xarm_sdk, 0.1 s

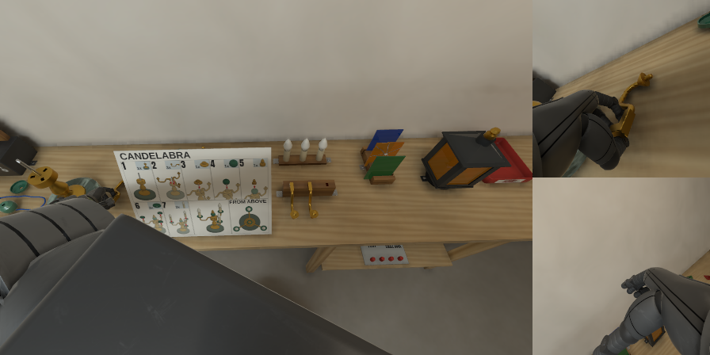R 482 -296 1479, 40 75 -52, 89 -45 3, 81, tips 13 -10 103, 18 89 104, 3 90 105, -11 90 102, -24 88 86. L 209 671 812, 15 -5 -99, -58 -81 -5, 0, tips 16 -38 87, 20 -46 92, 4 -41 89, -8 -31 50, -18 -34 45. Base. Head 26 57. Camera 114 31 1539, 49 23 -84, 43 -90 0
right.set_servo_cartesian([481.7, -295.6, 1479.2, 177.1, -58.5, 65.4])
right.set_gripper_position(850)
right.move_thumb(12.5, -10.3, 103.3)
right.move_index(17.8, 89.0, 104.3)
right.move_middle(3.3, 89.6, 105.3)
right.move_ring(-10.6, 89.9, 102.2)
right.move_little(-23.6, 87.9, 85.8)
left.set_servo_cartesian([208.6, 671.0, 812.2, -177.2, -8.4, -36.0])
left.set_gripper_position(0)
left.move_thumb(15.9, -38.5, 86.8)
left.move_index(20.5, -46.0, 92.1)
left.move_middle(3.5, -41.0, 89.3)
left.move_ring(-7.9, -31.1, 49.5)
left.move_little(-17.7, -33.9, 44.6)
base.move(0.0, 0.0, 0.0)
head.move(25.7, 57.2)

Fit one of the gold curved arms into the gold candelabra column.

right.set_servo_cartesian([481.5, -295.7, 1479.2, 177.1, -58.6, 65.5])
left.set_servo_cartesian([204.8, 678.1, 812.6, -177.6, -8.2, -35.9])
left.set_gripper_position(5)
left.move_thumb(16.7, -41.2, 85.2)
left.move_index(19.4, -42.8, 90.2)
left.move_middle(3.6, -40.9, 89.9)
left.move_ring(-8.0, -30.3, 50.1)
left.move_little(-17.5, -33.6, 45.0)
